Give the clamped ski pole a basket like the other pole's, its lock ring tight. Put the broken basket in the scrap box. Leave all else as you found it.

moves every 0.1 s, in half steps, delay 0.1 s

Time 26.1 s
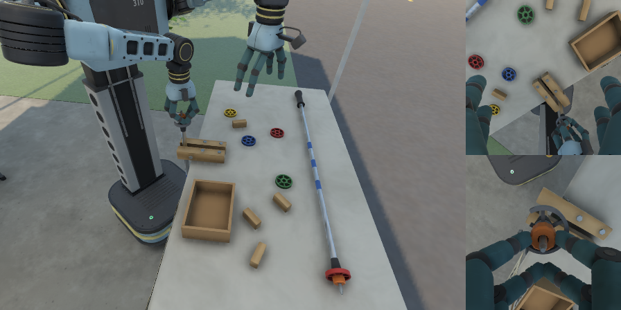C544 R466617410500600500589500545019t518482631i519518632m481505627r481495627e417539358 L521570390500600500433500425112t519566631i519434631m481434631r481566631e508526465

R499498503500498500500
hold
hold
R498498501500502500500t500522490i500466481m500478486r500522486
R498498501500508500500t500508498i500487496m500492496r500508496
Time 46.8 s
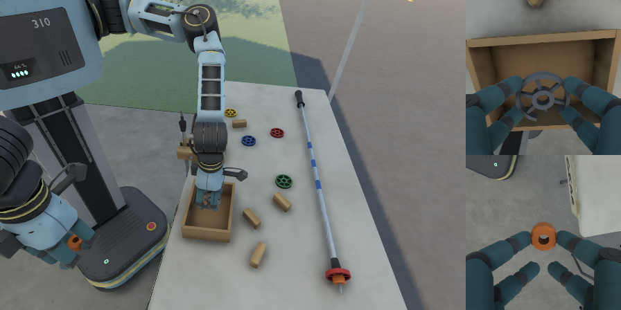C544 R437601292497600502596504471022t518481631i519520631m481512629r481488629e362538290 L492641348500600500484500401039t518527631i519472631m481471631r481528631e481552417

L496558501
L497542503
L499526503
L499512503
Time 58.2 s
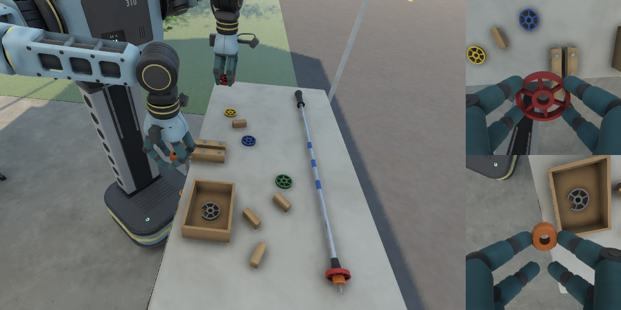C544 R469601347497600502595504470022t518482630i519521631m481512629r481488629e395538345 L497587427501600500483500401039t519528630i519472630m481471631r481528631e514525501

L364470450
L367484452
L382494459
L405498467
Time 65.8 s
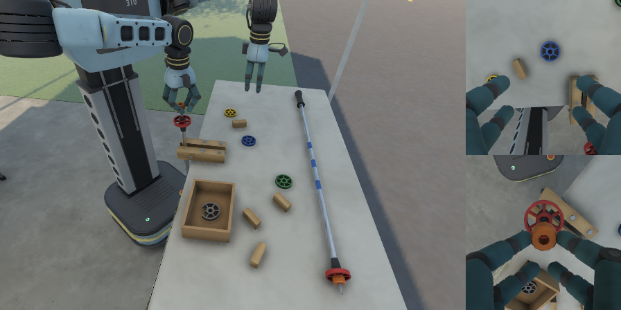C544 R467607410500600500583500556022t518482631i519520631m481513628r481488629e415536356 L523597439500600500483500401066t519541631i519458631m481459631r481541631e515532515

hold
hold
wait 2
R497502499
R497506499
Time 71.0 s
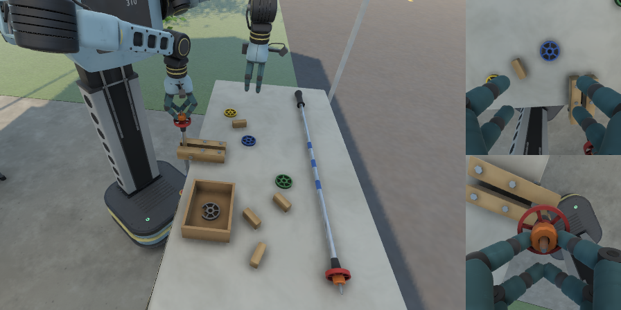C544 R463617419500600500402499479019t518483630i519519630m481505626r481495626e421535362 L523597439500600500483500401066t519541631i519458631m481459631r481541631e515531514

R521500492500656500500
R519500487500656500500e503486507
R515500484499656498500
R511498479499654498500
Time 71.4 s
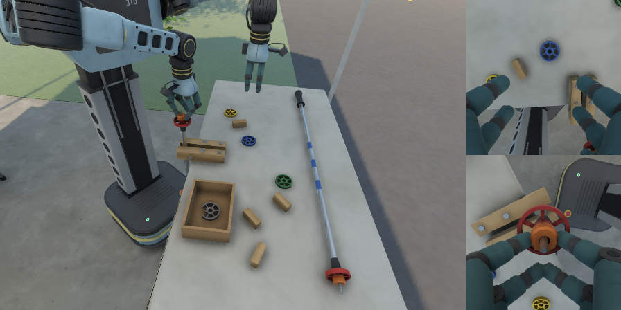C544 R467618418499600500419499559019t518483630i519519630m481505626r481495626e422535364 L523597439500600500483500401066t519541631i519458631m481459631r481541631e515531514

R506498476499654498500
R501498474500654500500
R497498475500648500500
R496500482500608500500
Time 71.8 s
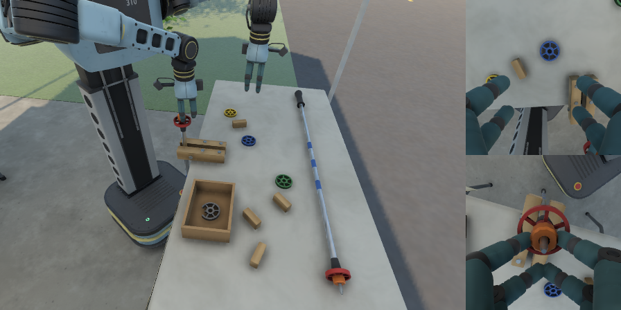C544 R469618415500600500490500599019t518483630i519519630m481505626r481495626e421532364 L523597439500600500483500401066t519541631i519458631m481459631r481541631e515531515

R496500489500564500500
hold
Rt501522490i500464479m500480487r500520487
Rt501516494i500472486m500487493r500513493
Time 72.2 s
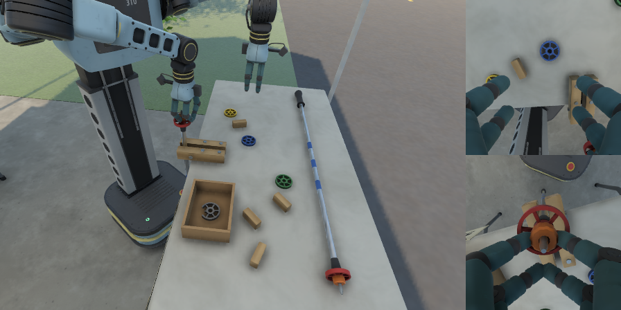C544 R469618413500600500536500593019t518483630i519519630m481505626r481495626e420530363 L523597439500600500483500401066t519541631i519458631m481459631r481541631e515531515

Rt501510497i499480492m500496498r500505498
Rt500509497i500484494
R496498501499498498500t500504499i500494498m500498499r500502499
R496498501499492498500t500500499i500501500m500500499r500500499
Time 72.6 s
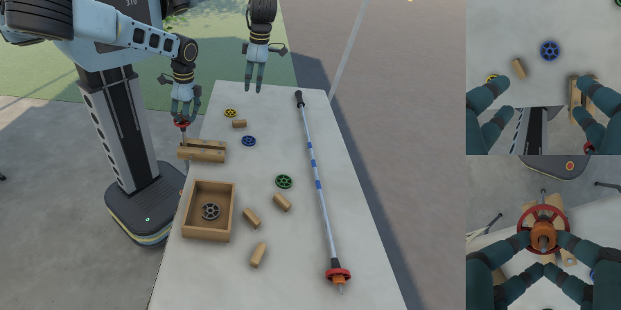C544 R469618413500600500537500593021t519482630i519519630m481507627r481494627e420530363 L523597439500600500483500401066t519541631i519458631m481459631r481541631e515531515

R498498505500478500500t500498500i500503500m500502500r500497500
R496498508500458500500t500496500i500505500m500504500r500496500
R497498514500422500500t500493500i500507500m500512502r500487502
R496498518500388500500t500493500i500504500m500514503r500486503
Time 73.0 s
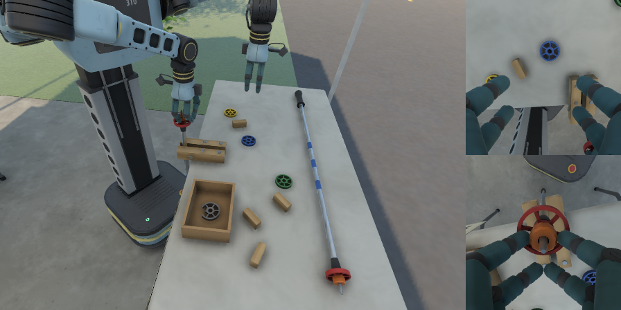C544 R469618413500600500524500597028t519479630i519523631m481509627r481491627e420530363 L523597439500600500483500401066t519541631i519458631m481459631r481541631e515531515

R493498522500366500500t500497500m500513503r500487503
R491498522500354500500m500509503r500491503
R487498522500350500500t500501501e504512500
R483498517500348500500r500497501e502510499
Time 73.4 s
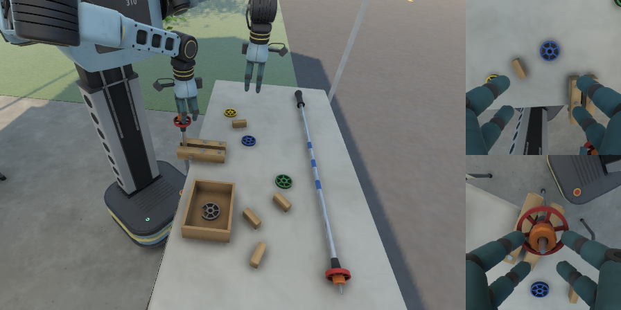C544 R468617417500600500446500584035t519474631i519526631m481524630r481476631e422533363 L523597439500600500483500401066t519541631i519458631m481459631r481541631e515531515

R478498515500348500500e499508496
R476498511500350500500m500501500
R475498507500350500500r500499500
R475498501500350500500
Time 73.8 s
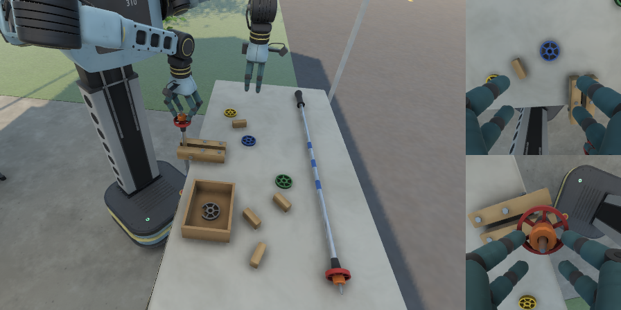C544 R466617419500600500404500528035t519475631i519526631m481525631r481475631e421534363 L523597439500600500483500401066t519541631i519458631m481459631r481541631e515532515

R473498495500348500500
R474498493500348500500
R476500488500348500500
R481500484500348500500e482504481
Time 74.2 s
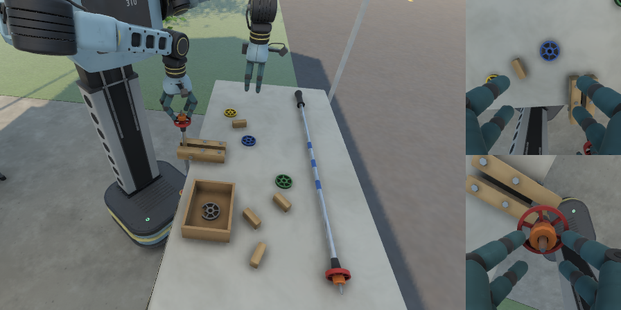C544 R462617418500600500414500448035t519475631i519526631m481525631r481475631e420536361 L523597439500600500483500401066t519541631i519458631m481459631r481541631e515532515

R484498480500348500500
R487498477500348500500
R493498477500348500500
R497498475500350500500
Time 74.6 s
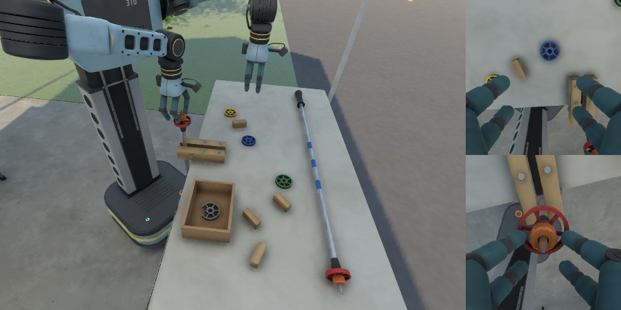C544 R460617415500600500480500402035t519475631i519526631m481525631r481475631e417537358 L523597439500600500483500401066t519541631i519458631m481459631r481541631e515532515

R502498478500350500500
R507498478500348500500e490506491
R512498481500348500500e497506497
R515498484500348500500e500504500
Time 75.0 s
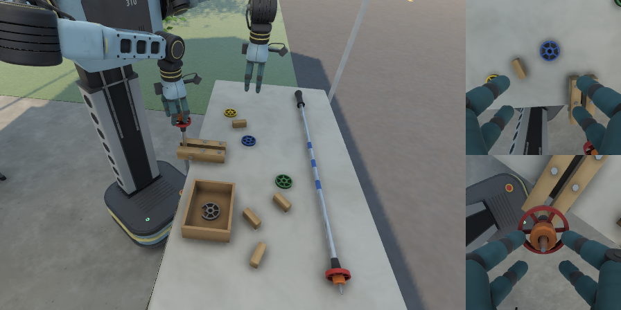C544 R460617412500600500558500419035t519475631i519526631m481525631r481475631e415539356 L523597439500600500483500401066t519541631i519458631m481459631r481541631e515532515

R519498487500348500500
R518498491500356500500
R513498495500394500500
R508500499500438500500
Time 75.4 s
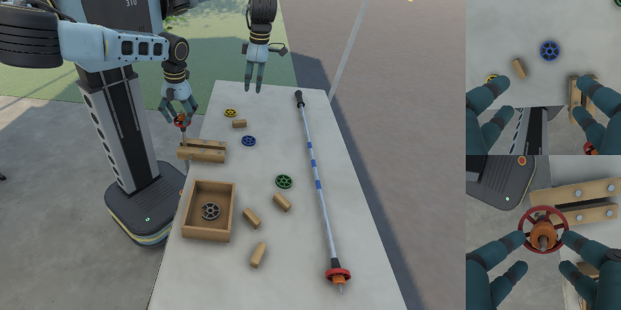C544 R464617410500600500600500492035t519475631i519526631m481525631r481475631e415540356 L523597439500600500483500401066t519541631i519458631m481459631r481541631e515532515

hold
R498500501
hold
hold
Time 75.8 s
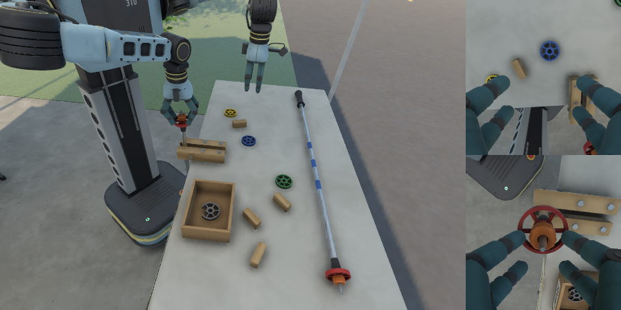C544 R464617410500600500600500504035t519475631i519526631m481525631r481475631e415540356 L523597439500600500483500401066t519541631i519458631m481459631r481541631e515532515

Rt500507499i500495500m500495500r500506500
R496498500499504498500t500513499i500489500m500489500r500512500
R496498501499506498500t500512500i500489500m500489500r500512500
R496500501500512500500t499500500m500493500r500504500
R494500502500526500500t500509496i500486495m500488495r500512495
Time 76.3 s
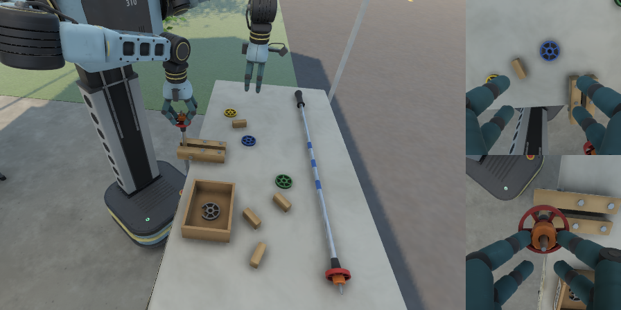C544 R464617410500600500600500502023t519482632i519520632m481516631r481485631e415540356 L523597439500600500483500401066t519541631i519458631m481459631r481541631e515532515

R492500501500548500500t500520490i500471485m500476486r500525486
R484500504500584500500t500528485i500462476m500468478r500534477
R481500507500618500500m500476483r500525482
R479498512500644500500t500529485i500461475m500475483r500525482e498488501
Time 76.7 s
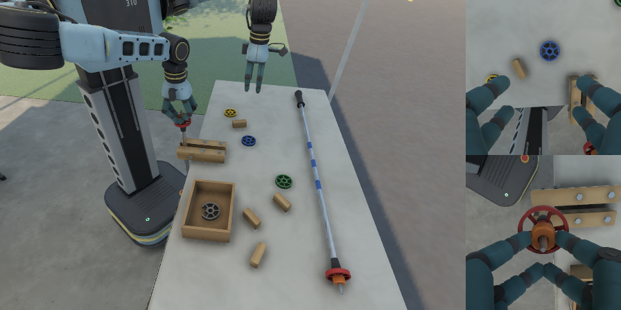C544 R463617410500600500596500473019t518482630i519518631m481505626r481495626e414540355 L523597439500600500483500401066t519541631i519458631m481459631r481541631e515532515

R480498516500656500500r500525483e501486504
R484498519500660500500t501528486e505486507
R489498521500660500500e511490511
R494498524500660500500e513492512
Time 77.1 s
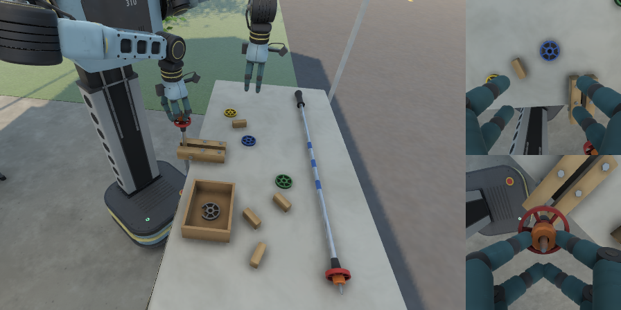C544 R460617412499600500554500416019t518483630i519518631m481505626r481495626e415538356 L523597439500600500483500401066t519541631i519458631m481459631r481541631e515532515

R498498524499660498500e513490512
R504498522499662498500e517494517
R508498521499662498500e518492519
R513498519501662497500e518494519
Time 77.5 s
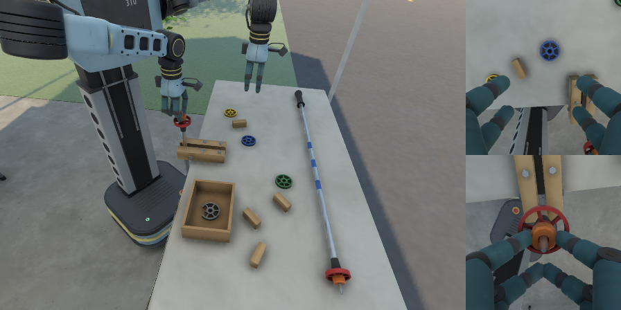C544 R460617416499600500471499404019t519483630i519518631m481505626r481495626e417537358 L523597439500600500483500401066t519541631i519458631m481459631r481541631e515532515

R518498515501662497500e514492516
R521498509502662499500e515492518
R521498505500662500500
R521498499500662500500
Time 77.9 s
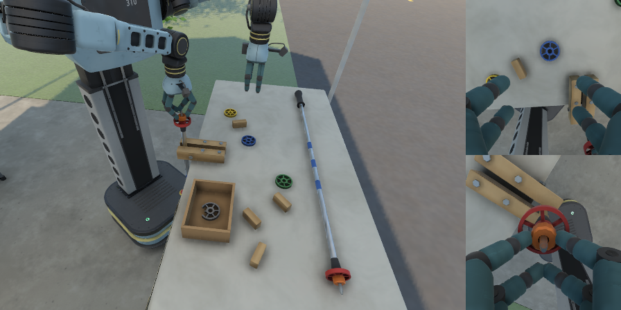C544 R463617419500600500404500471019t519483630i519518631m481505626r481495626e420535362 L523597439500600500483500401066t519541631i519458631m481459631r481541631e515532514

R521498494499660498500
R519498489499660498500
R516498486499660498500
R512498481500662500500
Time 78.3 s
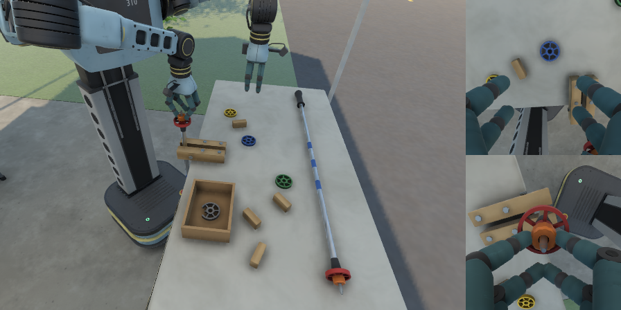C544 R466617419500600500411500546019t519483630i519518631m481505626r481495626e421534363 L523597439500600500483500401066t519541631i519458631m481459631r481541631e515532514

R509498478500662500500e498480505
R504498475500662500500
R500498477500654500500
R496498482500612500500
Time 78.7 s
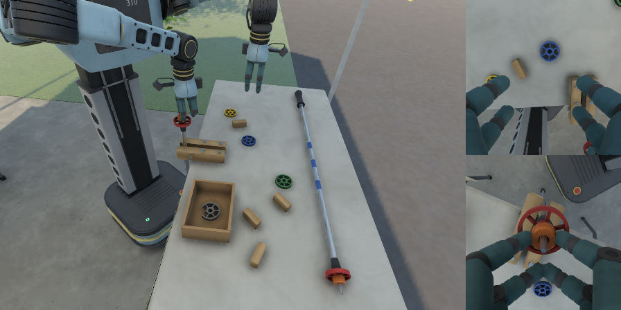C544 R469617415500600500478500598019t519483630i519518631m481505626r481495626e421531364 L523597439500600500483500401066t519541631i519458631m481459631r481541631e515531515

R496498489500566500500
hold
hold
Rt500523490i500467481m500482489r500519488
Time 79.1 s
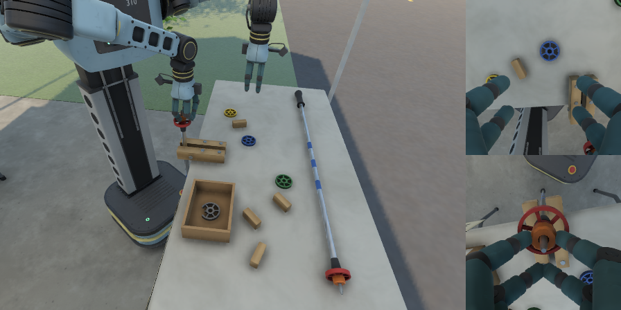C544 R469617413500600500527500596019t519483630i519518631m481505626r481495626e420530363 L523597439500600500483500401066t519541631i519458631m481459631r481541631e515531515

R496498501t500517494i500475488m500490495r500511494
Rt500514496i500480492m500494498r500506498
Rt500510497i500485494m500495498r500505498
R496498501500496500500t500504499i500495499m500498499r500502499
R498500501500492500500t500500499i500501500m500500499r500500499
R498500505500476500500t500497500i500503500m500502500r500498500
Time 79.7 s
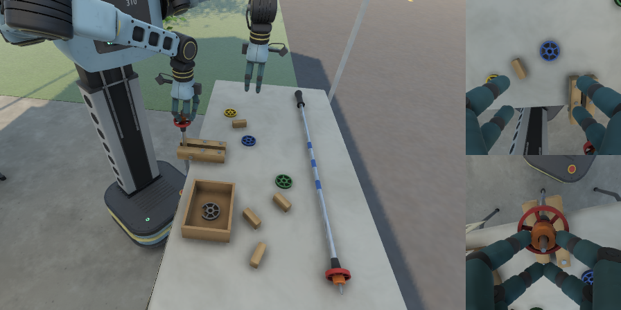C544 R469617413500600500527500596021t519482631i519519631m481506627r481494627e420529364 L523597439500600500483500401066t519541631i519458631m481459631r481541631e515531515

R498500507500456500500t500496500i500504500m500504500r500496500
R499498513500420500500t500493500i500507499m500512502r500487502
R496498518500384500500t500493500i500504500m500514503r500486503
R492498520500358500500t500497500m500513503r500487503
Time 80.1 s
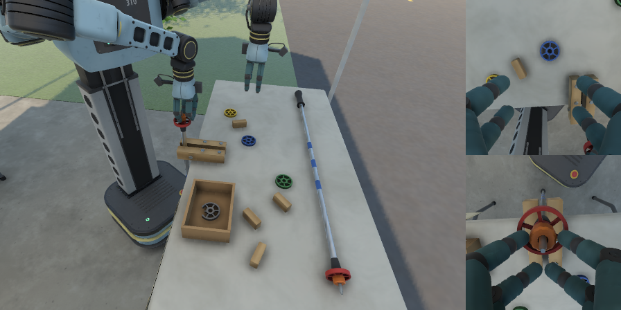C544 R469617414500600500507500600030t519477631i519523631m481511627r481489628e421531364 L523597439500600500483500401066t519541631i519458631m481459631r481541631e515531515

R487500522500344500500m500509502r500491502
R482500520499340498500
R478500517499338498500m500503501
R474498512500338500500m500502501e495508491
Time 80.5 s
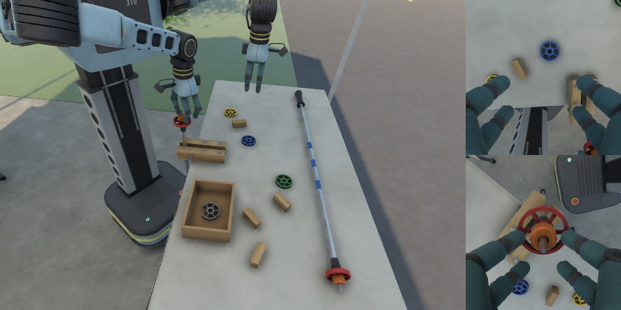C544 R468617417500600500433500575036t519474631i519526631m481523630r481476630e422534363 L523597439500600500483500401066t519541631i519458631m481459631r481541631e515531515

R472498506500338500500e492506490
R473500502500338500500
R473500497500338500500
R475500490500338500500
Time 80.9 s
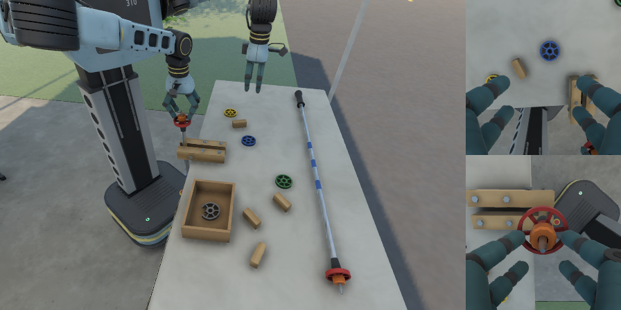C544 R464617419500600500401500485035t519474631i519526631m481525631r481475631e420535361 L523597439500600500483500401066t519541631i519458631m481459631r481541631e515532515

R475498486500338500500
R480498480500338500500
R483500478500338500500e480504480
R491500476500338500500
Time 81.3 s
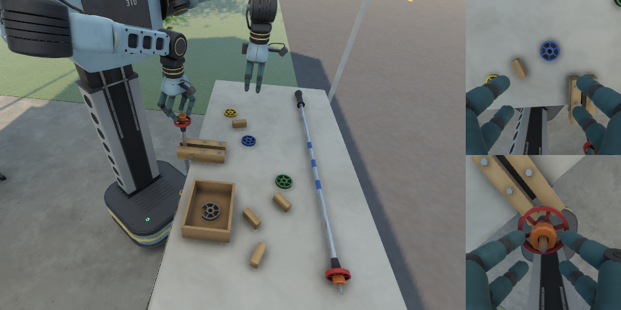C544 R460617417500600500449500414035t519474631i519526631m481525631r481475631e417537358 L523597439500600500483500401066t519541631i519458631m481459631r481541631e515532515

R495500474500338500500
R502500476500338500500
R506500476500338500500
R511500479500338500500
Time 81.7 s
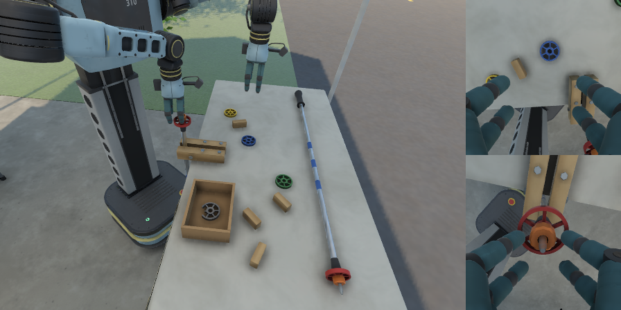C544 R460617413500600500523500403035t519474631i519526631m481525631r481475631e415538356 L523597439500600500483500401066t519541631i519458631m481459631r481541631e515532515

R515498482500338500500e496506495
R519498487500338500500
R520498490500346500500
R516500496500388500500
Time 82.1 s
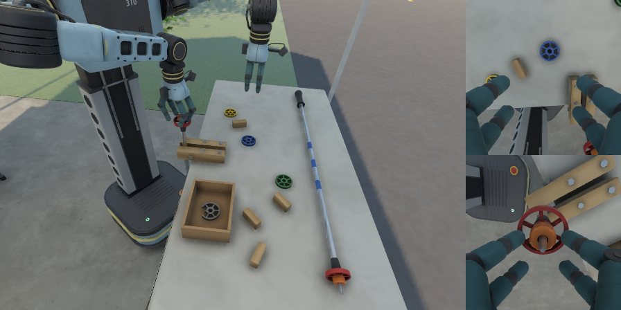C544 R463617410500600500594500466035t519474631i519526631m481525631r481475631e415540355 L523597439500600500483500401066t519541631i519458631m481459631r481541631e515532515

R507500497499434498500
hold
hold
R498498501500498500500
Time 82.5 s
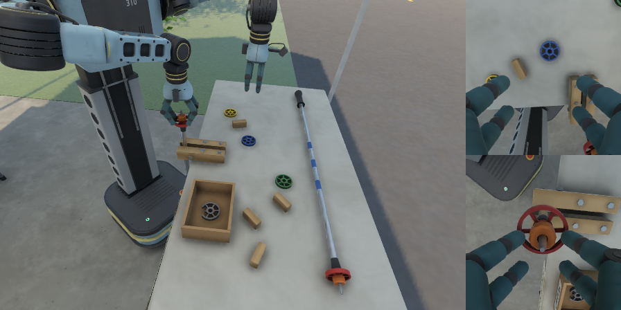C544 R465617410500600500600500503035t519474631i519526631m481525631r481475631e415541356 L523597439500600500483500401066t519541631i519458631m481459631r481541631e515532515

hold
hold
R496500501500502500500t500506500i500494500m500494500r500505500
Rt500512500i500488500m500488500r500511500
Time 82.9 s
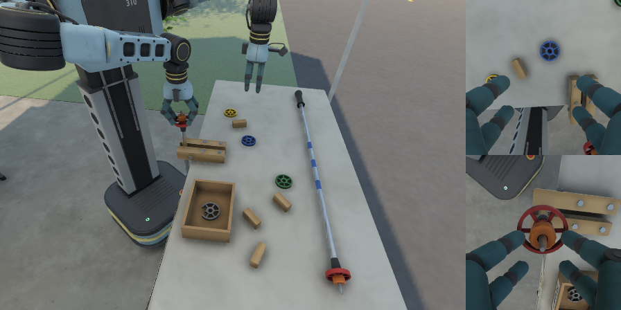C544 R465617410500600500600500504035t519474631i519526631m481525631r481475631e415541356 L523597439500600500483500401066t519541631i519458631m481459631r481541631e515532515

R496500500500506500500t500512500i500488500m500488500
R494498500500512500500t500502499i500496499m500496499r500503499
R494498500500528500500t500511495i500482492m500485493r500514494
R490500502500548500500t500521489i500467481m500473483r500527484
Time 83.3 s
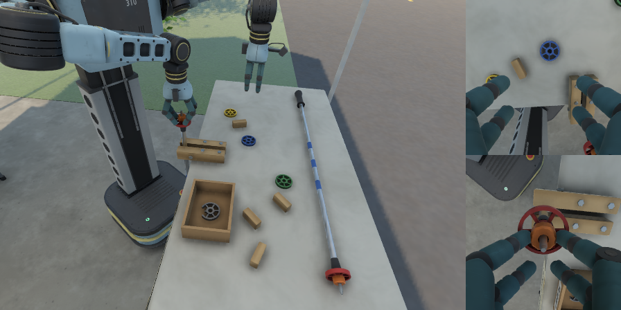C544 R464617410500600500600500500023t519481631i519520632m481515631r481484630e415540356 L523597439500600500483500401066t519541631i519458631m481459631r481541631e515532515

R484500504500584500500t500526486i500461475m500468478r500533479
R479498508500618500500i500463476m500477484r500523484e495488498
R479498512500642500500t500527487i500460475m500476484r500525484
R480498516500654500500
